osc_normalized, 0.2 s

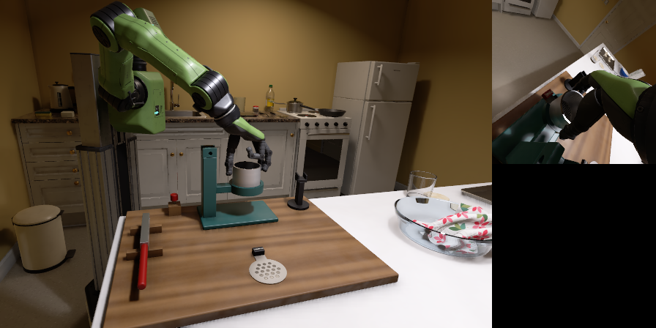R 571 -391 155, 7 -9 -99, 76 66 -1, 87, tips 15 -4 124, 24 97 125, 6 97 125, -10 40 66. Base. Camera 691 -1087 383, -17 94 -29, 98 19 4

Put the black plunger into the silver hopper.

[0.000, -0.001, 0.061, 0.019, 0.002, -0.001, -0.80, 0.000, 0.000, 0.000, 0.000, 0.000, 0.000, 0.000, 0.000, 0.000, 0.000, 0.000, 0.000, 0.000, 0.000, 0.000]
